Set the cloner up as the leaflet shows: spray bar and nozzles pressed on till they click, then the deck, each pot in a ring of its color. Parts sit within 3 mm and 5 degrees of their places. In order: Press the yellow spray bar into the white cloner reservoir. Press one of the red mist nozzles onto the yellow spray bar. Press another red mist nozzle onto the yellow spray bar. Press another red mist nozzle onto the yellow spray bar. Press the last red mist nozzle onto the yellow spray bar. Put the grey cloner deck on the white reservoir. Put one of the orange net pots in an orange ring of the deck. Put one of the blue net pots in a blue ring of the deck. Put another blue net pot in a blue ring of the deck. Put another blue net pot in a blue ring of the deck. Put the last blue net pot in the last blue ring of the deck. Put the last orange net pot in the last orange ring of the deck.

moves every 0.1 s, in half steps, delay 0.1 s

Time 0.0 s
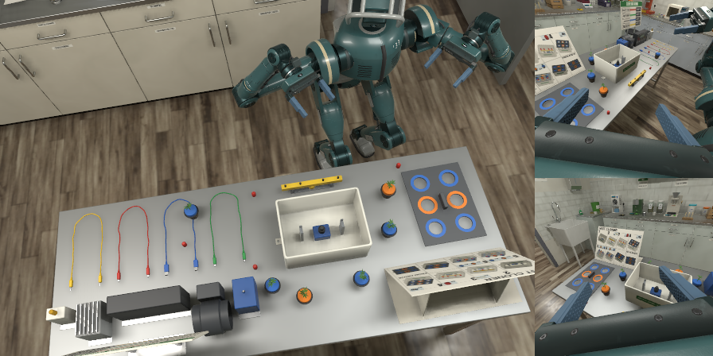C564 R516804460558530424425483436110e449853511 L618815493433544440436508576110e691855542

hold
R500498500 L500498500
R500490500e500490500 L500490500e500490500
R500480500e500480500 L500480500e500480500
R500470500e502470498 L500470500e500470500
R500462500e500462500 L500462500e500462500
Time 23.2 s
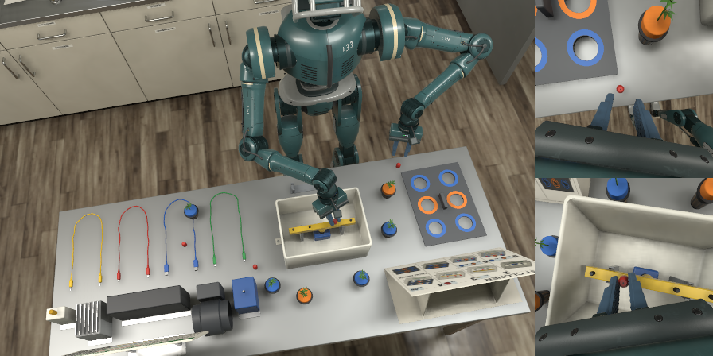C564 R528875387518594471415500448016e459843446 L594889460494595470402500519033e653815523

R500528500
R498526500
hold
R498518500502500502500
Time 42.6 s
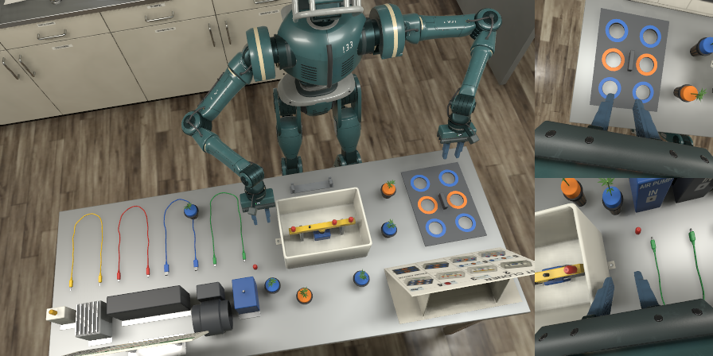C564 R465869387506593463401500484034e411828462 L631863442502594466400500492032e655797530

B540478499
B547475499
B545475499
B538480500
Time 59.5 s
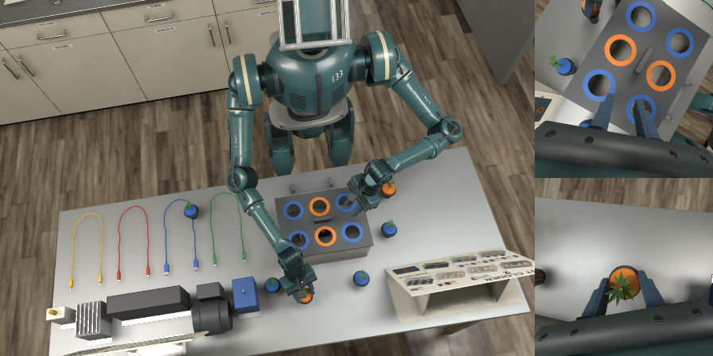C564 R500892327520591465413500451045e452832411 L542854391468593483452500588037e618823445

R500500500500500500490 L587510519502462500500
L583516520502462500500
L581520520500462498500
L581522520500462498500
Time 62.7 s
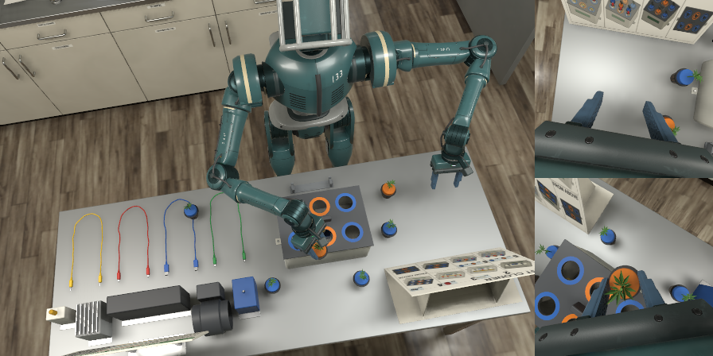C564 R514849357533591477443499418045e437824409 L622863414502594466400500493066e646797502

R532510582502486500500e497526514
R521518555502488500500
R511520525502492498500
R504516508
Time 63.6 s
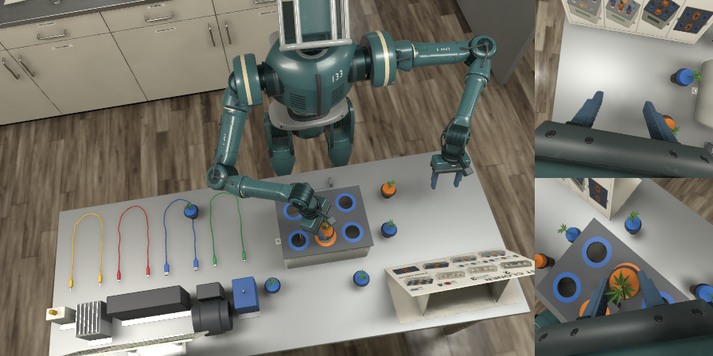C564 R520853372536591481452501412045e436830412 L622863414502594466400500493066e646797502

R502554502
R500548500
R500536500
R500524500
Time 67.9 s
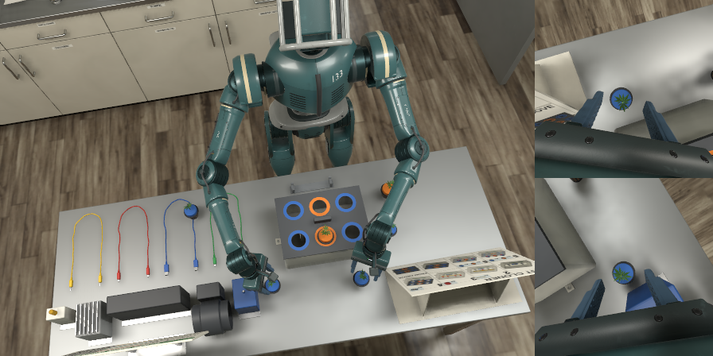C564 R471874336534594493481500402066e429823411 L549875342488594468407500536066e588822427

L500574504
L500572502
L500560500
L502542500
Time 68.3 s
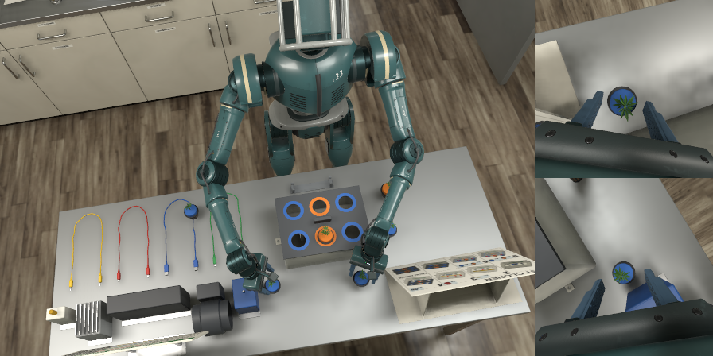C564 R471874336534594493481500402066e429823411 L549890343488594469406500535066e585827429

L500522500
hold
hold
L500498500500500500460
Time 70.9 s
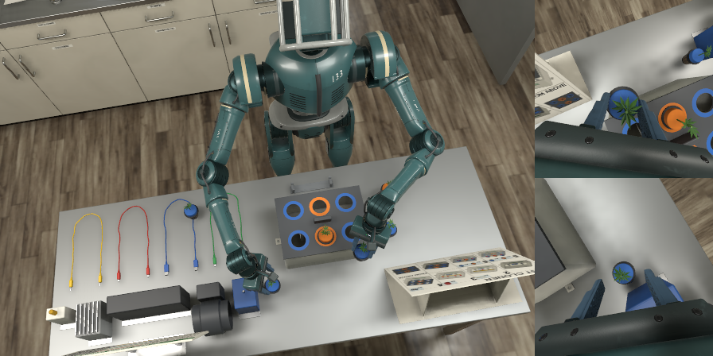C564 R471874336534594493481500402066e429823411 L546852356484594469410500545045e600819430

L481506591502504500500
L487520561502504500500
R500500500 L492526534
L495518512
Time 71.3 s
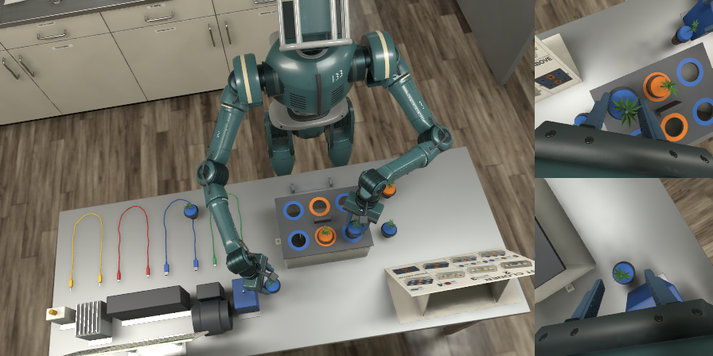C564 R471873336534594493481500402066e429823411 L542852374484594469412500547045e607823436

L498508504
hold
hold
L500522500
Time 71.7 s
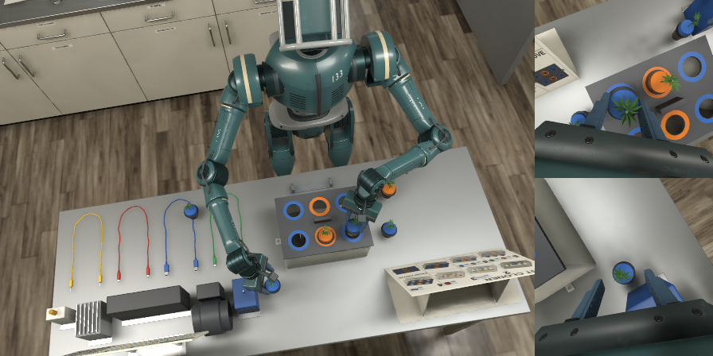C564 R471873336534594493481500402066e429823411 L542855376483594470412500547045e608824437

L502544502
L502554502
L502548500
L500536500
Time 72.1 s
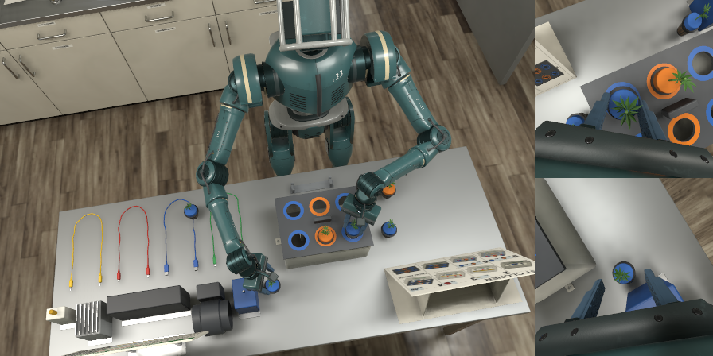C564 R471873336534594493481500402066e429823411 L542863376483594470412499547045e608827439

L500526500
hold
hold
L500500500
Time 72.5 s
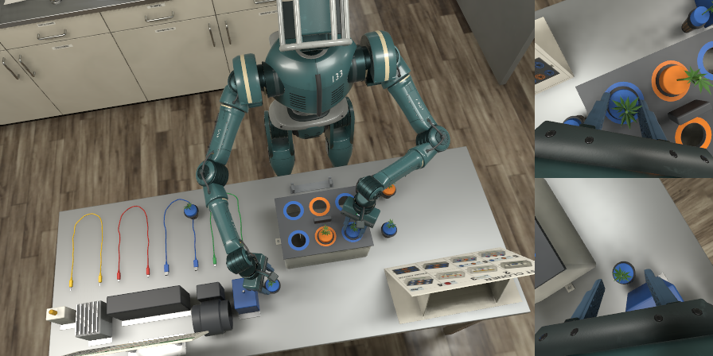C564 R471873336534594493481500402066e429823411 L542868376483594470412500547045e608829440

hold
L500500500500500500517
hold
L500498500
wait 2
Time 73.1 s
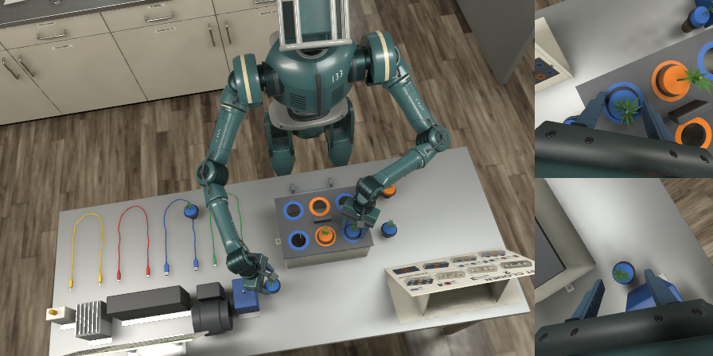C564 R471873336534594493481500402066e429823411 L542867376483594470412500547062e608829440

hold
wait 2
R510524503 L500470500
R518550507 L500440500
R514572507 L502430502
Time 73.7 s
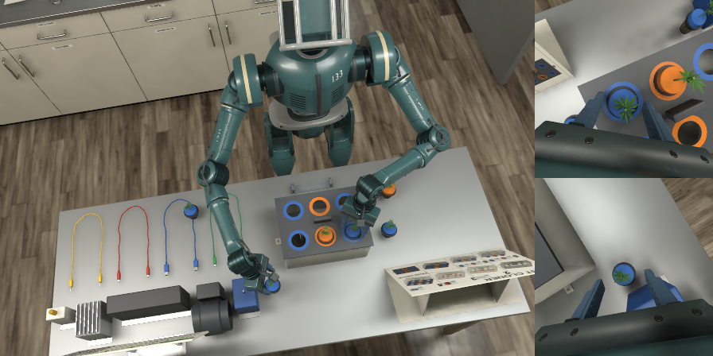C564 R472877336534594493481500402066e429823411 L542863376483594470412500547062e608828440

R504574502 L508438508
R500560502 L529444522
R502542502500498500460 L552452537500498500504
R500520500500498500460 L576484542498498502500
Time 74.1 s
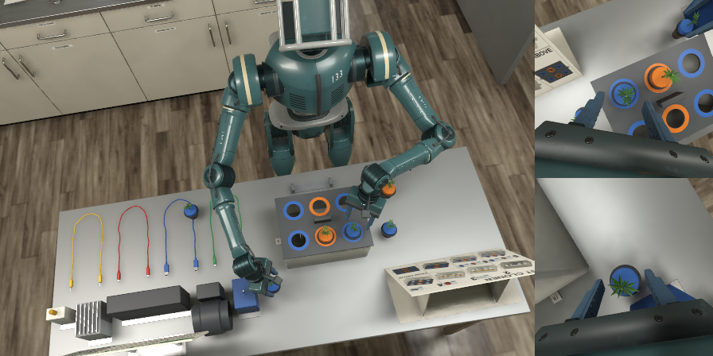C564 R473890337534594494481500402065e434828412 L546850379484594470412500547062e611823438

R502508500500500500460 L586520537498496502500
R500500498500502500460 L587554525498492500500
R498500500500500500490 L577572512498490500500
R498500500500500500490 L568586502498488500500
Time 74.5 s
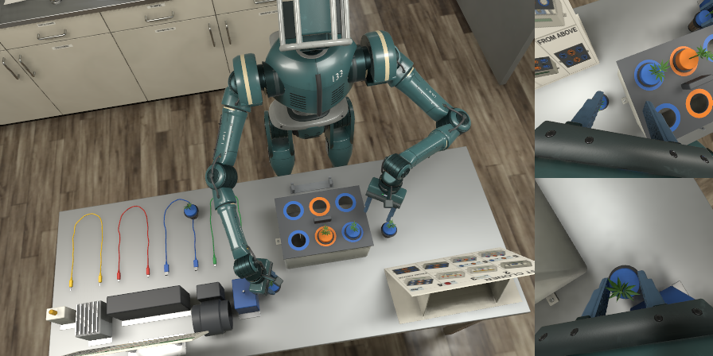C564 R474892337534594494481500402045e435829412 L563856386484593467410500543066e624823451

R500500500500500500490 L560588497498488500500
L548574497500492500500
L536554496500494500500
L520530497
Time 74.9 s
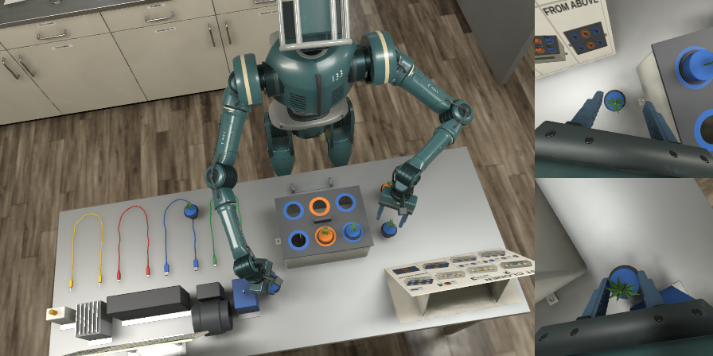C564 R474892337534594494481500402045e435829412 L575872385486593466407500537066e629827462

hold
hold
hold
R500472500500504500500e488502505
R504442500500510500500e476494505
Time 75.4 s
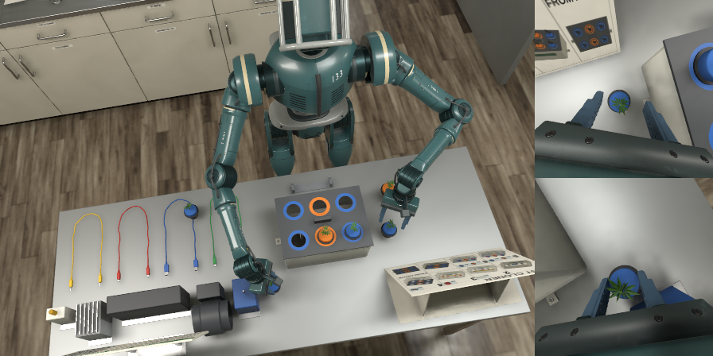C564 R474892337534594494481500402045e435829412 L576875385487593465407500536066e630828464

R512416501498518500500
R522404503500524500500
R526398507500530500500
R529398512500532500500
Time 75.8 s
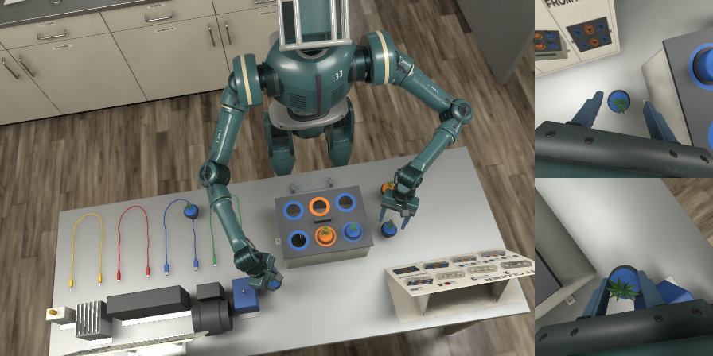C564 R476876337533594489470500405045e429826413 L576875385487593465407500536066e630828464

R531402520500534500500
R536410530502534500500
R541426548502534500500
R547446565500530498500
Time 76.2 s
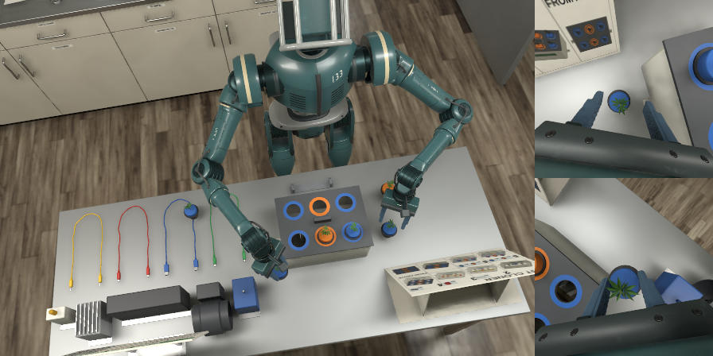C564 R482856342529594482448499415045e425821412 L576875385487593465407500536066e630828464

R546472581500526498500e489518513
R545492589502522500500
R543508586502520500500
R536514574502516500500
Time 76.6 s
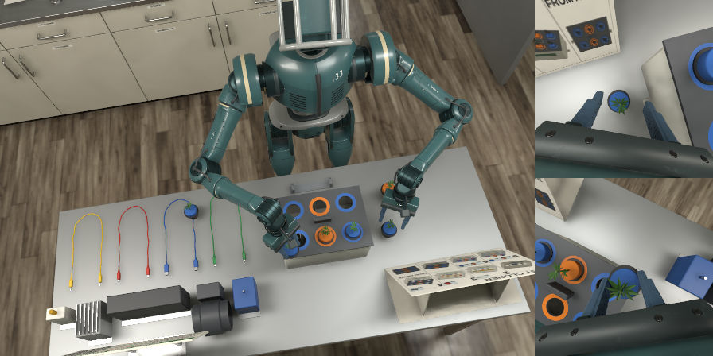C564 R492849357525594476432500427045e423824414 L576875385487593465407500536066e630828464

R521520547502512498500
R509522523500508500500
R502514506500504500500
R502506500
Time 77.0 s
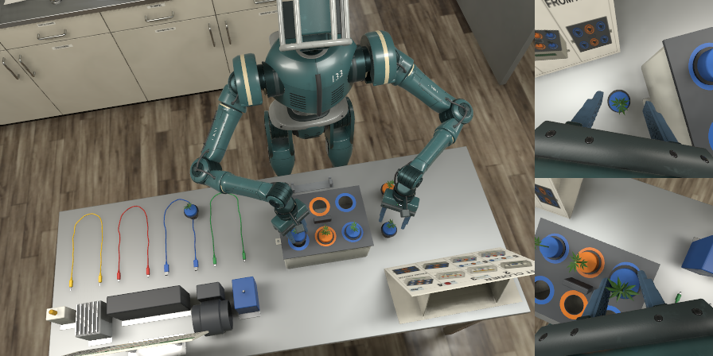C564 R497852368523594474425500434045e423827416 L576875385487593465407500536066e630828464

hold
hold
R500522500
R498544500
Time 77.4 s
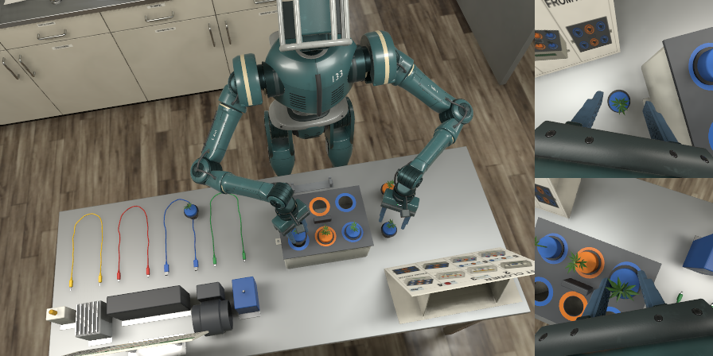C564 R497853368523594474425500434045e423828416 L576875385487593465407500536066e630828464

R498554502
R500548502
R500536500
R500524500
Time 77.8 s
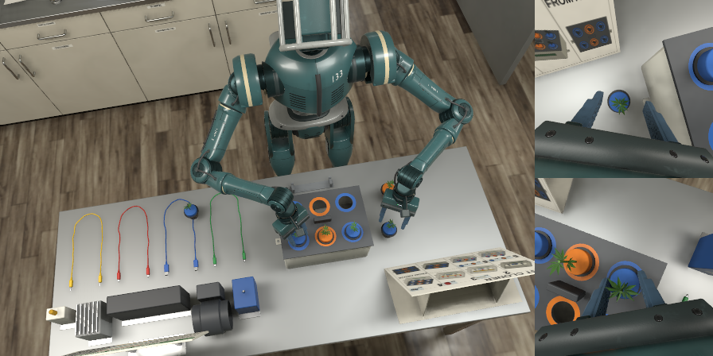C564 R497863368523594474425500434045e422831419 L576875385487593465407500536066e630828464

R500512500
hold
hold
hold
R500498500500500500517
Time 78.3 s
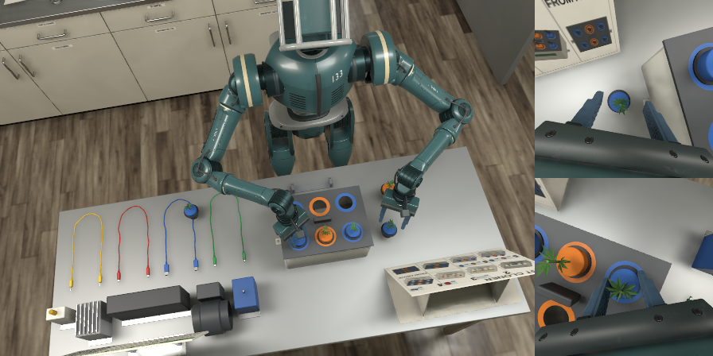C564 R497866368523594474425500434045e422832420 L576875385487593465407500536066e630828464

hold
hold
hold
hold
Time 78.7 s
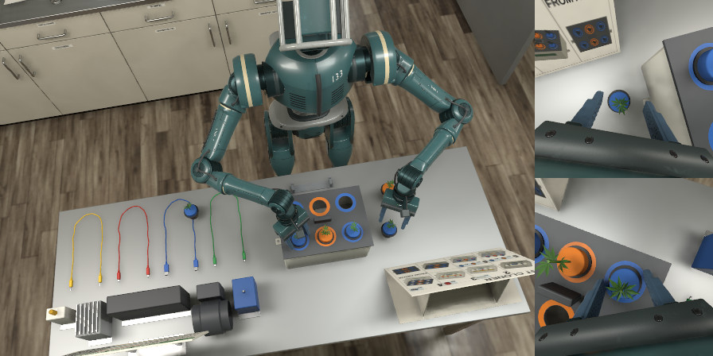C564 R497866368523594474425500434062e422832420 L576875385487593465407500536066e630828464

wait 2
R500470500 L504526504
R500444500 L508554506
R500434500 L508574506
R496444502 L504574502498500500500
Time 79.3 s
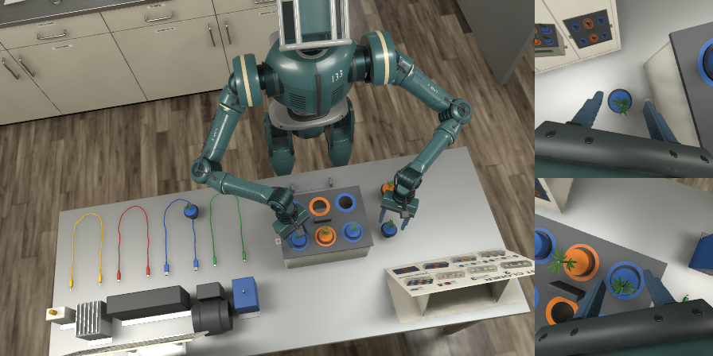C564 R497860368523594474425500434062e422830418 L577880386487593466407500536066e630829465

R479454511500502500500 L500560502
R457466524500504500500 L500542502500500500460
R430472536500506500500 L500520500500500500460
R412480541500506500504 L500508500500500500460
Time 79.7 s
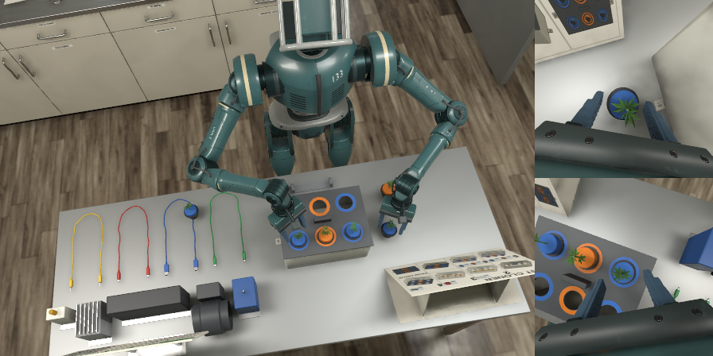C564 R493850371522594474424500435062e418826418 L577893386486593465407500536063e628834467

R404496539500508500500 L498500500500500500460
R400514531500508498500 L498500500500500500460
R401530523500510498500 L500500500500500500490
R399540517502512500500 L500500500500500500490
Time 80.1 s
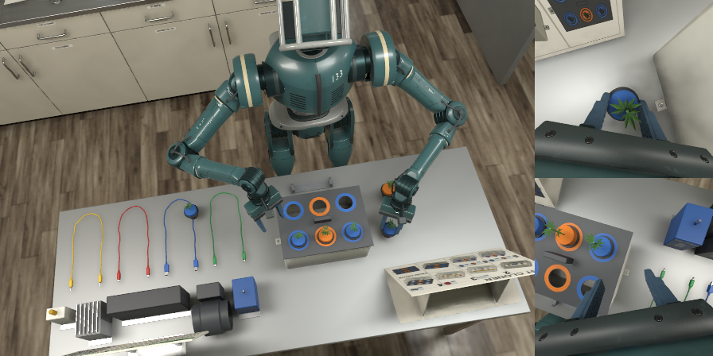C564 R473849378522593472421500439066e401822431 L577894386486593465407500536045e627834467

R399540515502512502500 L500500500500500500490
R399536515502512502500
R397528518502514502500
R395522524502514500500
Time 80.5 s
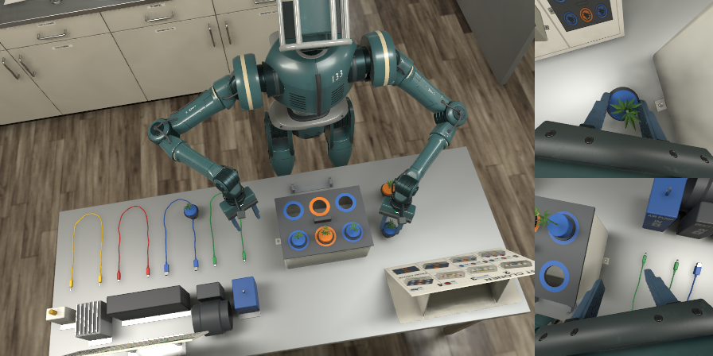C564 R452857382519594471416500446066e386813448 L577894386486593465407500536045e628834467

R396516530502514500500
R398514535502514502500
R400516539502512502500
R402520543502512502500
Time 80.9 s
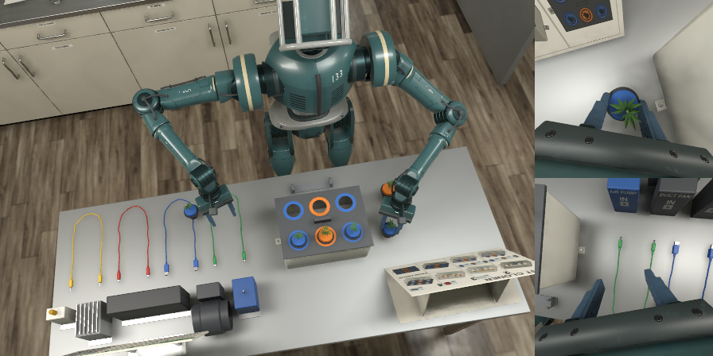C564 R430861387515594470411500455066e379790463 L577894386486593465407500536045e628834467

R405526547502512502500
R411532551504510500500
R415536554502508500500
R419536554502508500500
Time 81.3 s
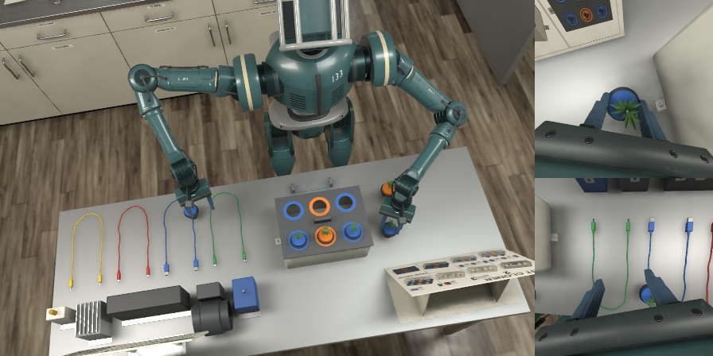C564 R410866397512595471407500463066e381772471 L577894386486593465407500536045e628834467

R435532547502506502500
R454524534
R477514519500502500500
hold
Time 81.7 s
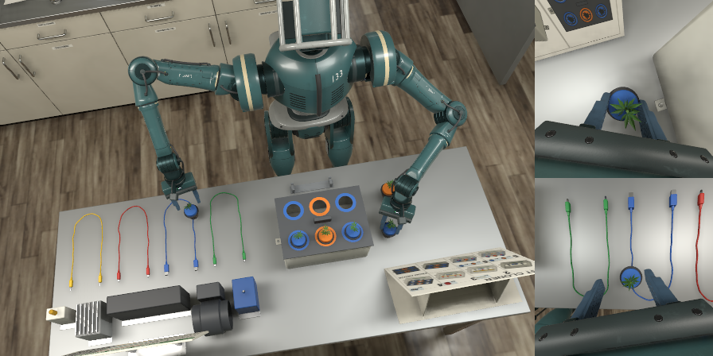C564 R397873406510595471406500467066e382767474 L577894386486593465407500536045e628834467

R498500500
hold
hold
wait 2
R502500502
